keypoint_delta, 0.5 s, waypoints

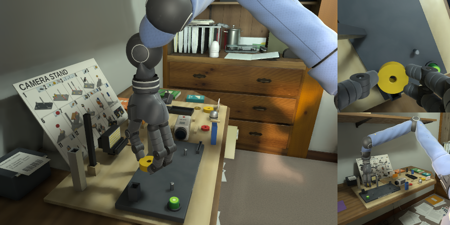R -47 344 518, 1 100 -2, 71 -2 -71, 37, tips 0 -34 176, 15 26 177, -15 26 178. Base. Camera 461, 0 39 92, 100 0 0

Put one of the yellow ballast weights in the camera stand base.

R554537490506499483499500521t500519495i500486496m500484496 B500500500
